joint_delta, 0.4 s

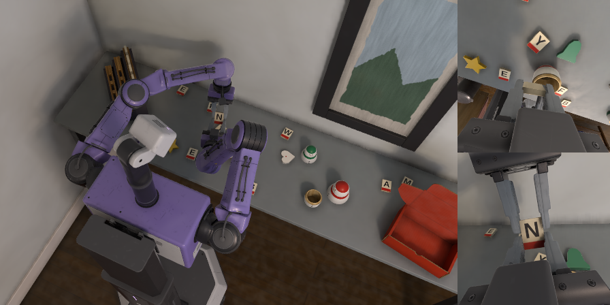R joints 125 -6 32 121 -11 87 -50, 527 -3 133, 94 25 -24, 26 -97 0, 35. L joints 107 0 59 51 -10 -106 90, 556 4 158, -27 -6 -96, 25 -97 -1, 35. Torso joints 676. Base. Camera -309 -397 1595, 44 18 -88, 41 -91 2

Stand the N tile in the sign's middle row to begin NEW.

R500500500499500499500515 L501501500502500501500490 B500500500
